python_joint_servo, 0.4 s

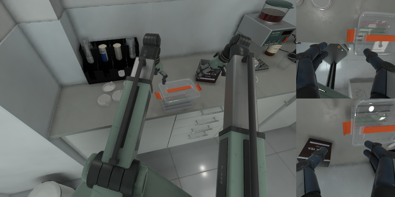R joints -16 104 259 14 -89 -119, 725 92 226, 17 31 -94, -74 67 8, 86, tips 0 -53 146, 12 51 148, -12 51 148. L joints 19 111 67 5 -109 119, 497 302 222, 6 -6 -100, 72 -69 9, 84, tips 0 51 147, 12 -49 148, -12 -49 148. Torso joints 681. Camera 25 42 747, 54 34 -77, 54 -84 0
right.servo_j([-0.286, 1.815, 0.259, 0.249, -1.551, -2.082])
right.gripper.move(0.086)
right.move_thumb(0.000, -0.053, 0.146)
right.move_index(0.012, 0.051, 0.148)
right.move_middle(-0.012, 0.051, 0.148)
left.servo_j([0.326, 1.937, 0.067, 0.080, -1.895, 2.083])
left.gripper.move(0.084)
left.move_thumb(0.000, 0.051, 0.147)
left.move_index(0.012, -0.049, 0.148)
left.move_middle(-0.012, -0.049, 0.148)
torso.move(0.681)

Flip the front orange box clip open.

right.servo_j([-0.291, 1.867, 0.240, 0.248, -1.601, -2.064])
right.gripper.move(0.126)
right.move_thumb(0.000, -0.075, 0.145)
right.move_index(0.012, 0.073, 0.147)
right.move_middle(-0.012, 0.075, 0.147)
left.servo_j([0.315, 2.014, 0.051, 0.083, -1.943, 2.098])
left.gripper.move(0.126)
left.move_thumb(0.000, 0.075, 0.145)
left.move_index(0.012, -0.074, 0.147)
left.move_middle(-0.012, -0.074, 0.147)
